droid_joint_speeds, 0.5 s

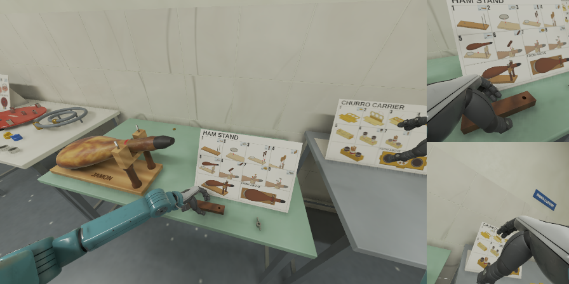R joints 40 19 17 123 18 -86 19, 566 -378 385, 63 11 -77, 74 -37 56, 90, tips 15 -6 124, 21 99 125, 4 99 125. L joints 20 41 -42 104 33 -36 57, 469 137 20, 2 -58 -81, -100 -3 0, 50, tips 15 -14 124, 21 -79 125, 4 -79 125. Torso joints 305. Base. Head 14 37. Camera 153 21 614, 77 19 -60, 24 -97 0

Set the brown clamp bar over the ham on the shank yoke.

[0.00, 0.00, 0.00, 0.00, 0.00, 0.00, 0.00, 0.06, 0.000, 0.000, 0.000, 0.000, 0.000, 0.000, 0.000, 0.000, 0.000, 0.00, 0.00, 0.00, 0.00, 0.00, 0.00, 0.00, 0.62, 0.000, -0.016, -0.001, -0.001, 0.017, 0.000, 0.001, 0.013, 0.000, 0.000, 0.000, 0.000, 0.000, 0.00, 0.00]
